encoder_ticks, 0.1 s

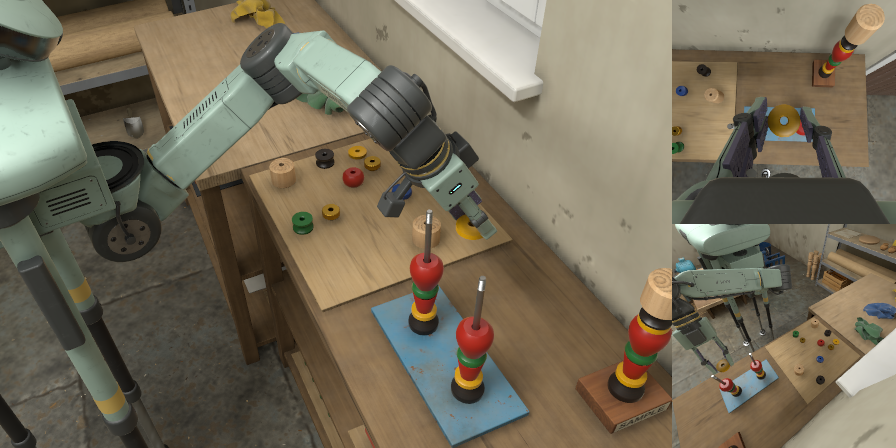R joints -3 121 73 90 90 104 96, 650 -371 351, 52 -3 -85, -6 -100 0, 42. Torso joints 596. Base. Camera 217 -881 953, 30 67 -68, 89 -46 -6
2019,3427,2875,3067,3074,3235,3137,42,596,0,0,2048

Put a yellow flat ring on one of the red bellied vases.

2091,3431,2910,3029,3084,3228,3122,34,595,0,0,2048
